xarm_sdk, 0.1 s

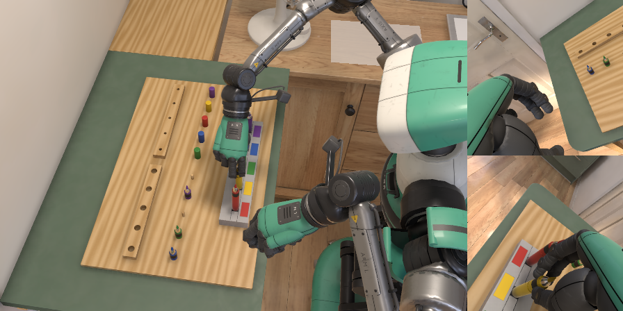R 487 -15 117, 0 0 -100, 0 100 0, 8, tips 15 36 124, 24 59 125, 6 58 125, -10 43 56, -22 42 51. L 381 248 279, -1 -1 -100, -99 -15 1, 42, tips 15 -18 124, 23 -75 125, 6 -75 125, -10 -40 66, -21 -39 59. Base. Camera 387 697 1121, 9 -59 -80, -99 -15 0
right.set_servo_cartesian([486.6, -15.3, 116.9, -179.7, -0.3, -180.0])
right.set_gripper_position(69)
right.move_thumb(15.2, 35.9, 124.4)
right.move_index(23.8, 58.8, 124.9)
right.move_middle(5.7, 58.4, 125.0)
right.move_ring(-10.1, 43.4, 55.7)
right.move_little(-22.1, 42.0, 51.0)
left.set_servo_cartesian([381.2, 248.0, 279.4, 179.6, -0.5, -81.6])
left.set_gripper_position(370)
left.move_thumb(15.1, -18.1, 124.3)
left.move_index(23.4, -74.8, 125.5)
left.move_middle(6.3, -75.0, 125.2)
left.move_ring(-10.3, -40.2, 66.3)
left.move_little(-21.3, -39.5, 59.1)
base.move(0.0, 0.0, 0.0)

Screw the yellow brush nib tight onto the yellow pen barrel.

right.set_servo_cartesian([484.9, -14.2, 118.0, -180.3, 0.1, -192.6])
right.set_gripper_position(0)
right.move_thumb(15.9, 47.0, 121.1)
right.move_index(22.7, 53.7, 123.6)
right.move_middle(5.6, 53.4, 123.0)
right.move_ring(-10.2, 43.6, 55.5)
right.move_little(-21.7, 42.1, 51.2)
left.set_servo_cartesian([380.7, 248.5, 279.5, 179.7, -0.5, -81.5])
left.move_thumb(15.2, -17.3, 123.9)
left.move_index(23.4, -74.9, 125.4)
left.move_middle(6.2, -75.0, 125.1)
left.move_ring(-10.3, -40.3, 66.4)
left.move_little(-21.0, -39.5, 59.1)
base.move(0.0, -0.1, 0.0)
